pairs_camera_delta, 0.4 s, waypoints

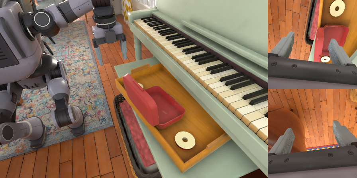R -484 45 314, 7 75 65, 95 -26 20, 94. L -81 -117 582, 8 77 64, 93 -28 22, 84. Camera 1014, -7 -76 -65

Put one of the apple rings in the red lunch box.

R: position x=+0 y=-1 z=+0 | L: position x=+59 y=+33 z=+131 rotation rx=-2.4 ry=-2.8 rz=-3.2
